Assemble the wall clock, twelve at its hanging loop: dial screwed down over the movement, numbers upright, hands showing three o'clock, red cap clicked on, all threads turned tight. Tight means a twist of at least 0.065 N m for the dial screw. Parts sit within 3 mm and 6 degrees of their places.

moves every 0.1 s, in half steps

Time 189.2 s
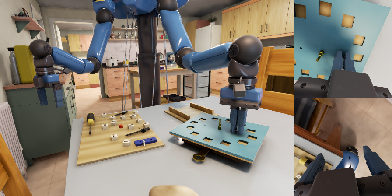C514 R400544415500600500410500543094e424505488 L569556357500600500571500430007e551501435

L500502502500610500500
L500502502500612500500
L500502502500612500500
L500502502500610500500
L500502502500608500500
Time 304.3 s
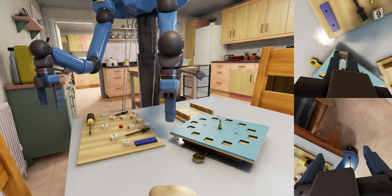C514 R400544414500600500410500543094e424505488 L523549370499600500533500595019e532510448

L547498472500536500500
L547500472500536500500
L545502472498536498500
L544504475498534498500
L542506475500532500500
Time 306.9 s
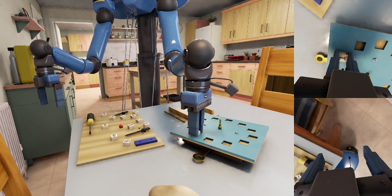C514 R400544415500600500410500543094e424505488 L539557360499600500570500572019e538505439

L500508500
L500502500500500500511
hold
hold
hold
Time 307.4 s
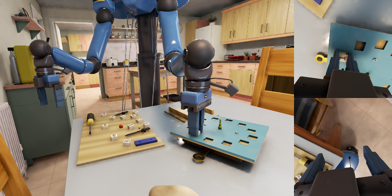C514 R400544414500600500410500543094e424505488 L539557360500600500570500572020e538505439

hold
hold
L500494502
L496478503500498500500
L491462508500498500497
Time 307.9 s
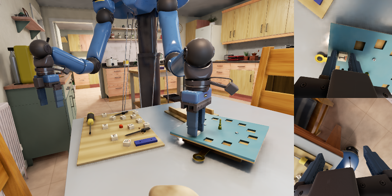C514 R400544414500600500410500543094e424505488 L539556360500600500570500572030e538505439

L468460525498494500500
L442470545498492500500
L422482559500490500500
L414492567500488500500
L412500567498488500500
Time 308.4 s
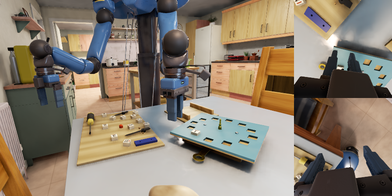C514 R400544414500600500410500543094e424505488 L523548372500600499563501577027e532511450

L412502567496488503500
L410502570496488503500
L410500570498488502500
L412500567499488504500
L412500567497488505500
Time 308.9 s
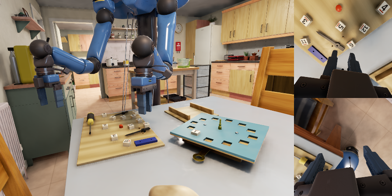C514 R400544414500600500410500543094e424505488 L499548391498600495554505584027e527516464

L410500568499490504500
L412500567501490504500
L412500567503488504500
L412502567503488504500
L415514565502488502500
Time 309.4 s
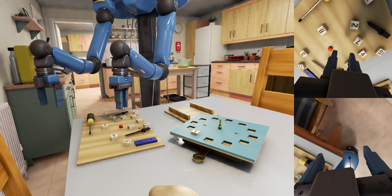C514 R400544414500600500410500543094e424505488 L475549410496600495544506589027e523518472

L424528559504490499500
L451538541507492496500
L477540519509494496500
L493526506
L500508500502500500500
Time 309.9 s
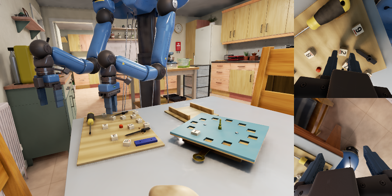C514 R400544414500600500410500543094e424505488 L463557419499600500538501593027e519518473

hold
L500498500
L500502500
L500512500
L500524500
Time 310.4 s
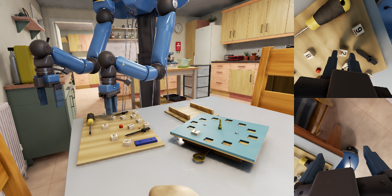C514 R400544415500600500410500543094e424505488 L463558419499600500538500592027e519518473

L500528500
L500524502
L500514502
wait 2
L500500500500500500472
hold
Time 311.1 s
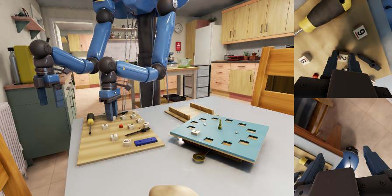C514 R400544414500600500410500543094e424505488 L463563419499600500538500592027e520518474

hold
hold
hold
hold
L502496500
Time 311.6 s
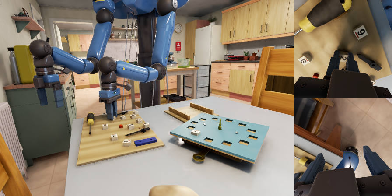C514 R400544414500600500410500543094e424505488 L463563419499600500538500592019e520518474

L500482500
L500466500498496500500
L502458498498484502500
L507460496498474502500
L514464491496466503500
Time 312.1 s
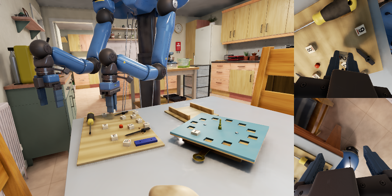C514 R400544414500600500410500543094e424505488 L464554418498600498525502597019e520518474

L521468485497464505500
L528474480499464504500
L534482479498462502500
L536488478498462502500
L538494476498462502500
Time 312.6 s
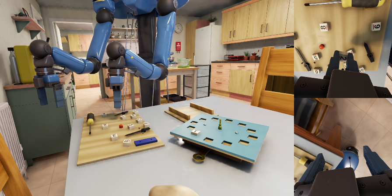C514 R400544414500600500410500543094e424505488 L472549413496600495493504600019e522518473

L538496476498462502500
L538498476498464502500
L538500476500464502500
L540500475502462502500
L540500475500462500500
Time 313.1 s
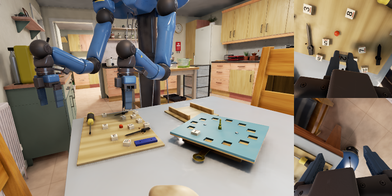C514 R400544414500600500410500543094e424505488 L482549406495600494458503591019e526519473

L538498476500464500500
L538498478500464502500
L538500478500462502500
L538500476502462500500
L540500475502464500500
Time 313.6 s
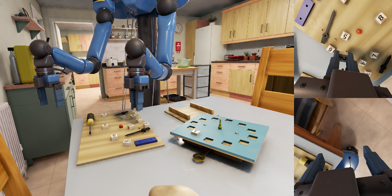C514 R400544414500600500410500543094e424505488 L494548399497600494426502568019e527518471

L540500475500464502500
L538498476500462502500
L538498476500462500500
L538500478502464500500
L538500478502464500500
